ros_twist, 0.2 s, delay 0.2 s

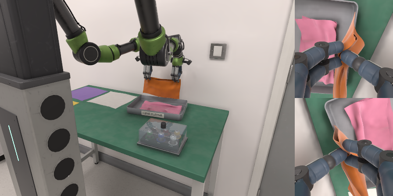R 683 -84 172, 0 0 -100, -100 0 0, 0, tips 0 -4 142, 12 7 144, -12 7 145. L 636 91 172, 0 1 -100, 97 25 0, 0, tips 0 5 142, 12 -9 145, -12 -8 145. Base. Camera -345 -554 469, 78 52 -35, 55 -83 0

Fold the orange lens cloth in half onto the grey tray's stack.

right_twist: {linear: {x: -0.002, y: 0.010, z: 0.002}, angular: {x: 0.00, y: 0.00, z: 0.00}}
right_gripper: {position: 0.000}
right_thumb: {thumb_x: 0.000, thumb_y: 0.000, thumb_z: 0.000}
right_index: {index_x: 0.000, index_y: 0.000, index_z: 0.000}
right_middle: {middle_x: 0.000, middle_y: 0.000, middle_z: 0.000}
left_twist: {linear: {x: -0.002, y: 0.010, z: 0.000}, angular: {x: 0.00, y: 0.00, z: 0.00}}
left_gripper: {position: 0.000}
left_thumb: {thumb_x: 0.000, thumb_y: 0.000, thumb_z: 0.000}
left_index: {index_x: 0.000, index_y: 0.000, index_z: 0.000}
left_middle: {middle_x: 0.000, middle_y: 0.000, middle_z: 0.000}
cmd_vel: {linear: {x: -0.001, y: 0.003}, angular: {z: 0.00}}
